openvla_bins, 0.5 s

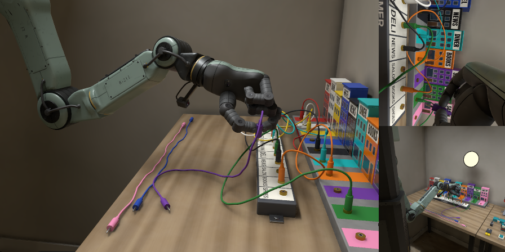R 137 7 666, 23 75 -62, 97 -16 17, 0, tips 23 42 129, 26 66 132, 8 54 76, -14 52 68. Base. Camera 330, -1 -96 -28

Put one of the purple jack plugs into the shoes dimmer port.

157 185 102 98 123 124 1 128 128 128 128 128 128 128 128 128 128 128 128 128 128 128
